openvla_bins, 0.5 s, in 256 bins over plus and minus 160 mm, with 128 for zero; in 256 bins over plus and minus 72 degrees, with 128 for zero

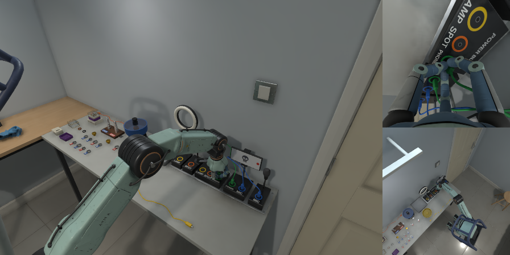R 131 232 1028, 13 72 68, 55 -63 55, 5, tips 0 -4 144, 13 3 143, -13 3 143. Base. Camera 818, -1 -84 -54

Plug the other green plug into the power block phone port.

128 128 128 128 128 128 0 128 128 128 128 128 128 128 128 128 128 128 128
